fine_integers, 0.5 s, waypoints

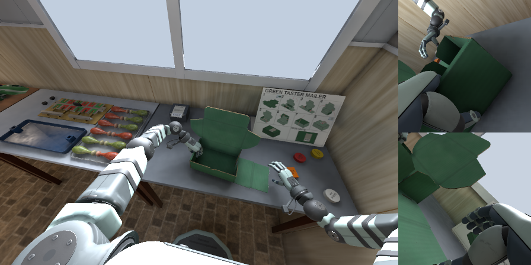R 490 -273 56, 58 33 -75, 65 37 66, 66, tips 13 0 104, 18 79 105, 4 78 105, -10 79 102. L 532 114 20, -3 -17 -98, 26 95 -18, 4, tips 12 -26 104, 17 -42 105, 4 -42 104, -12 -40 103. Base. Camera 129 14 696, 64 14 -76, 21 -98 0
49008,-27335,5560,13246,22860,8638,6618,1266,-18,10433,1763,7878,10510,377,7842,10473,-1035,7934,10194,53163,11437,2027,-4062,-30969,2774,357,1231,-2609,10383,1655,-4246,10530,353,-4206,10444,-1183,-4010,10295,0,0,0

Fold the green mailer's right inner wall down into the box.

49516,-23726,6416,13303,22823,8614,6644,1272,-67,10429,1768,7860,10513,374,7824,10472,-1039,7916,10195,53077,11509,1666,-4049,-30800,3951,0,1471,-5258,9233,1640,-2573,9711,389,-3736,10197,-926,-3296,9936,-6,-7,-1
